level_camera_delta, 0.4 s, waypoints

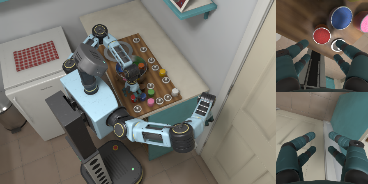R 318 1188 654, 8 99 7, -64 0 77, 26, tips 19 -21 131, 19 21 131, -19 21 131, -19 -21 131. L -81 1241 864, -4 100 -7, 83 0 -56, 55, tips 19 36 131, 19 -36 131, -19 -35 131, -19 35 131. Base. Camera 1337, -3 81 58, 100 4 0

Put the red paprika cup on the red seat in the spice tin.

R500500500500500500499t500500499i500500499m500500499r500500499 L500544501500501500502t500501500i500499500m500499500r500501500 B500500500
